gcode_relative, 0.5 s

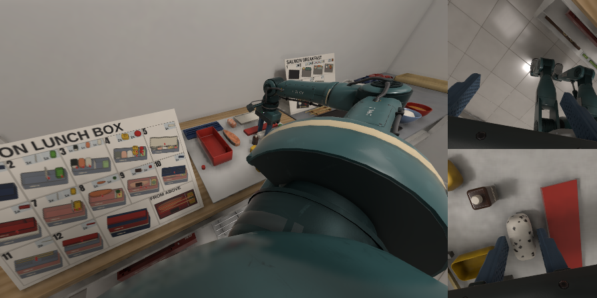R 276 -635 37, 1 0 -100, 89 -45 1, 40. L 273 330 223, 0 0 -100, 0 -100 0, 110. Base. Head -53 42. Camera 80 -67 445, 45 -59 -67, -80 -60 0

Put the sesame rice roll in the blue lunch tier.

T1 G91 G1 X-0.2 Y-0.1 Z-0.4 A0.0 B0.0 C0.0 S27.1
